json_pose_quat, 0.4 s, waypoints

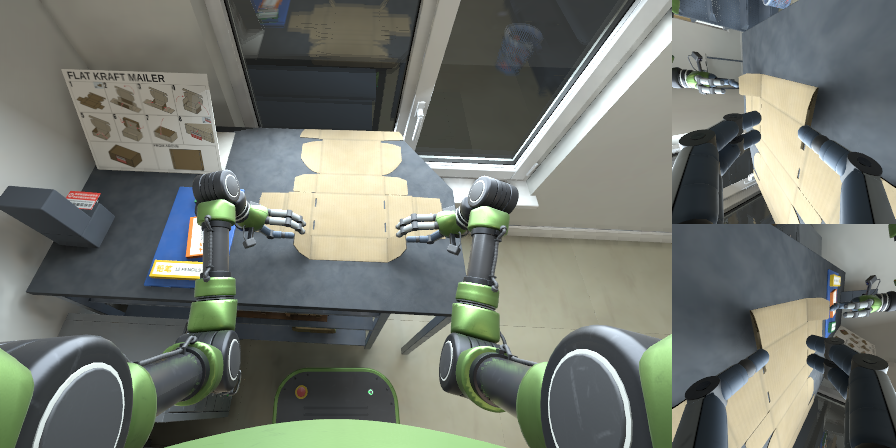R 492 -187 910, 3 83 -56, 2 56 83, 40, tips 0 -25 144, 12 32 147, -12 32 147. L 503 111 910, -3 -83 -56, 2 56 -83, 40, tips 0 24 143, 12 -33 146, -12 -33 146. Base. Head 0 60. Camera 98 -1 1653, 50 0 -87, 0 -100 0
{"right": {"position": [0.492, -0.187, 0.910], "rotation": [0.009, 0.018, 0.884, 0.467], "gripper": 0.040, "thumb": [0.000, -0.025, 0.144], "index": [0.012, 0.032, 0.147], "middle": [-0.012, 0.032, 0.147]}, "left": {"position": [0.503, 0.111, 0.910], "rotation": [0.008, -0.015, -0.883, 0.469], "gripper": 0.040, "thumb": [0.000, 0.024, 0.143], "index": [0.012, -0.033, 0.146], "middle": [-0.012, -0.033, 0.146]}, "base": [0.000, 0.000, 0.000], "head": [0.001, 1.047]}

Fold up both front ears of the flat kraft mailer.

{"right": {"position": [0.494, -0.142, 0.923], "rotation": [0.007, 0.017, 0.878, 0.478], "gripper": 0.045, "thumb": [0.000, -0.030, 0.145], "index": [0.012, 0.034, 0.147], "middle": [-0.012, 0.034, 0.147]}, "left": {"position": [0.501, 0.068, 0.923], "rotation": [0.010, -0.014, -0.878, 0.478], "gripper": 0.047, "thumb": [0.000, 0.032, 0.145], "index": [0.012, -0.033, 0.147], "middle": [-0.012, -0.033, 0.147]}, "head": [-0.002, 1.047]}
